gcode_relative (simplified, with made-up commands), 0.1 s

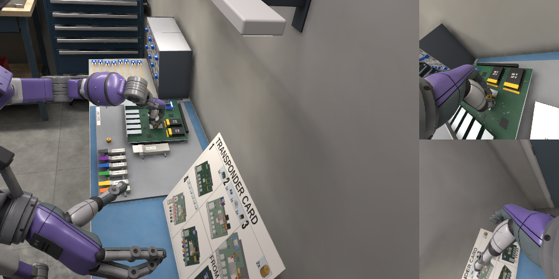R 422 -356 414, 86 43 -27, 35 -89 -30, 96, tips 15 -12 123, 21 106 124, 4 106 125, -13 107 122. L 563 369 53, 1 0 -100, -67 -74 0, 2, tips 16 -34 124, 16 -59 124, 7 -44 65, -10 -42 57. Base. Camera 397 -669 815, 28 74 -61, 96 -26 11

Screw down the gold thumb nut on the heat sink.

T2 G91 G1 X-0.1 Y0.8 Z0.0 A0.0 B-0.2 C-0.3 S0.0
T2 M100 (thumb) 0.8 -7.1 -4.9
T2 M100 (index) 0.9 6.3 -4.2
